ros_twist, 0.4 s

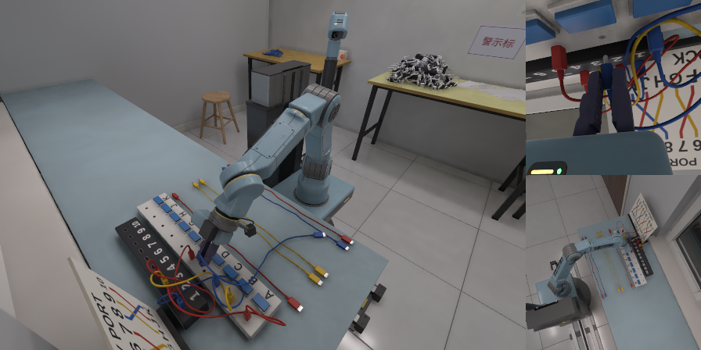R 169 -639 74, 0 -62 -79, 100 0 0, 11. Base. Camera 478 -782 555, -55 58 -60, 72 70 2

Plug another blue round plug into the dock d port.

twist: {linear: {x: 0.000, y: 0.004, z: -0.017}, angular: {x: -0.02, y: 0.02, z: 0.00}}
gripper: {position: 0.005}
cmd_vel: {linear: {x: 0.000, y: 0.000}, angular: {z: 0.000}}
